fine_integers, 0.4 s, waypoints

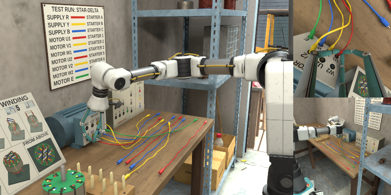R 723 5 56, 25 -2 -97, -11 99 -5, 10, tips 0 -17 199, 8 5 198, -6 5 198. Base. Camera 74 900 533, 40 -88 -27, -91 -41 -1
72253,488,5558,-1635,28877,-475,977,0,-1658,19886,822,525,19751,-601,453,19811,0,0,0

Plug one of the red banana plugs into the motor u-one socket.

71995,467,5283,-1124,27825,-547,1238,0,-1710,19878,867,593,19741,-770,530,19806,2,42,1
